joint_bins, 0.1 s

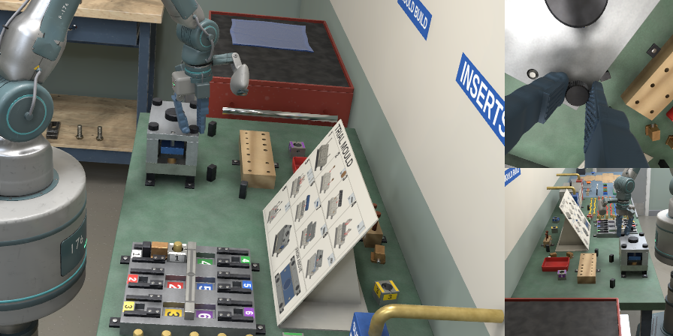R joints -51 24 119 -2 32 113, 335 372 154, 7 5 -100, 86 50 8, 24. Torso joints 276. Base. Camera 655 -1263 967, -9 87 -48, 98 16 11

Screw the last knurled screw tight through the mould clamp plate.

127 128 127 124 131 166 1 128 128 128 128
